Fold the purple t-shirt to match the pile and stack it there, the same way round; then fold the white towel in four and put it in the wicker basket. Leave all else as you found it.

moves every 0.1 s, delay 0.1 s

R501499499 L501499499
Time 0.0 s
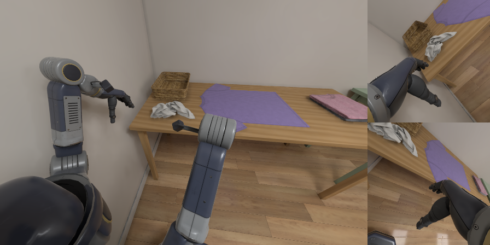C541 R525598326500600500533500594096t515488623i521606624m504606625r487607622l472604602e495599250 L435579360500600500467500406096t515512623i521394624m504394625r487393622l472396602e407594305 E520540

E490499
E466496
E433492
R500500498 E401488
E382486
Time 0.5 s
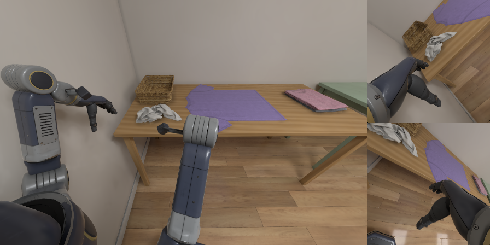C540 R508598328500600500516500599096t515488623i521606624m504606625r487607622l472604602e492599248 L413579346500600500484500401096t515512623i521394624m504394625r487393622l472396602e395595287 E510539

E379486
E393487
E422491
hold
hold
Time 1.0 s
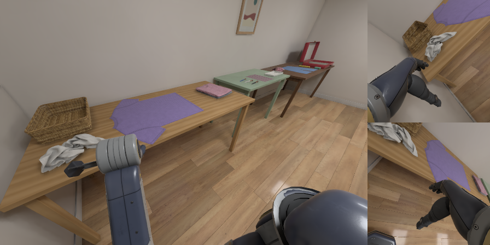C536 R454600315500600500461500592096t515488623i521606624m504606625r487607622l472604602e484601239 L364581280500600500539500408096t515512623i521394624m504394625r487393622l472396602e381596221 E477535

hold
hold
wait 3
R501498500 L501497499
R501492500e500492500 L501492499e500493500
R501484500e500484500 L502484499e501485500
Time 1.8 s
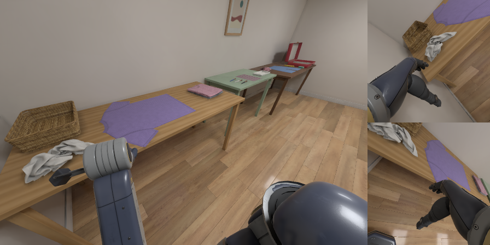C535 R451600314500600500457500590096t515488623i521606624m504606625r487607622l472604602e483601239 L362580275500600500543500410096t515512623i521394624m504394625r487393622l472396602e381596216 E475535

R502477499e500478500 L502477499e500479500
R502473499e498476501 L502473499e498475501
R501474500e497476502 L502473500e498475501
R501479500e499479501 L501477500e499479500
R501481500e500481500 L501481500e501482500
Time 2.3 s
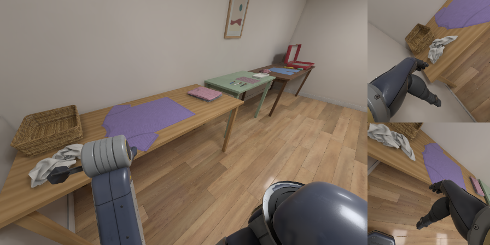C535 R451598314500600500457500590096t515488623i521606624m504606625r487607622l472604602e482600239 L362579275500600500543500409096t515512623i521394624m504394625r487393622l472396602e381595216 E475535

R502482499e501482500 L501482499e501483499
R502486499e503485499 L502485499e502486498
R501493499e503492499 Le503493498
hold
hold
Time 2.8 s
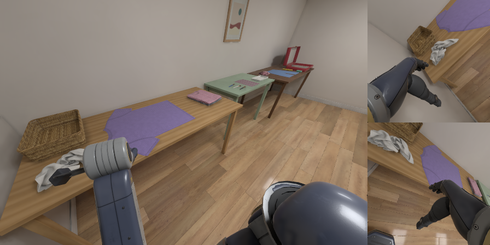C535 R451600313500600500457500590096t515488623i521606624m504606625r487607622l472604602e483601239 L362581274500600500543500410096t515512623i521394624m504394625r487393622l472396602e381596216 E475535

hold
hold
hold
R502499500 B502498501
B507493502
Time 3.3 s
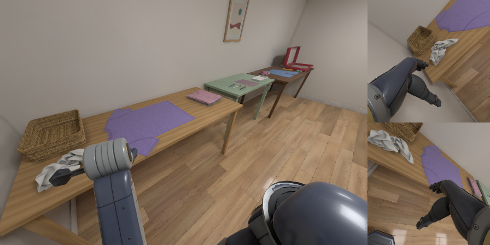C535 R451600313500600500457500590096t515488623i521606624m504606625r487607622l472604602e483601239 L362581275500600500543500409096t515512623i521394624m504394625r487393622l472396602e382596216 E475535

B512488504
B517483505
B522479506
B526474508
B530470509
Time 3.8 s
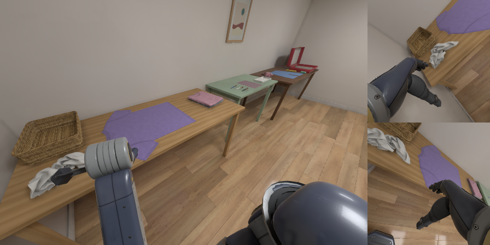C535 R451600314500600500457500590096t515488623i521606624m504606625r487607622l472604602e483601238 L363581275500600500543500409096t515512623i521394624m504394625r487393622l472396602e381596215 E475535

B534466510
B537463511
B541460513
B544458513
L501499500 B546455514
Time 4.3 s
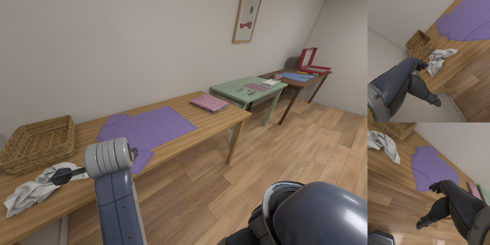C535 R451600314500600500457500590096t515488623i521606624m504606625r487607622l472604602e482601236 L362581275500600500543500409096t515512623i521394624m504394625r487393622l472396602e380596214 E475535

B548453514
B550452515
B550451515
B551450516
B551450516
